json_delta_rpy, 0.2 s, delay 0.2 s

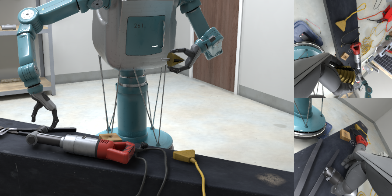R 282 -543 528, -18 -25 -95, 58 75 -31, 68, tips 15 5 124, 21 88 126, 4 88 125. L 427 -4 777, -13 -99 9, 1 9 100, 53, tips 16 -13 124, 21 -82 125, 5 -81 126. Camera 1961 -900 1101, -86 43 -27, 45 89 0

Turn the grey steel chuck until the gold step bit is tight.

{"right": {"position": {"x": -3.3, "y": -5.4, "z": -19.7}, "grip": 0.49, "thumb": {"thumb_x": 0.1, "thumb_y": 7.5, "thumb_z": -0.5}, "index": {"index_x": 0.0, "index_y": -6.4, "index_z": -0.5}, "middle": {"middle_x": 0.0, "middle_y": -2.7, "middle_z": -0.5}}, "left": {"grip": 0.39}}
